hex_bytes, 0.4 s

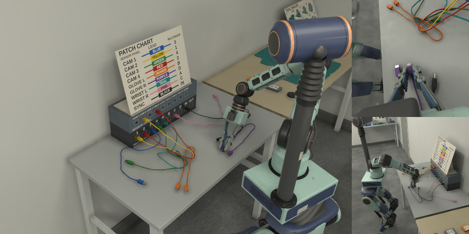R 236 1124 1403, -31 87 -38, -77 1 64, 16. Base. Camera 1149, 0 57 82, 100 0 0

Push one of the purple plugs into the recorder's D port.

89D8D95F075480292BFF4800800800
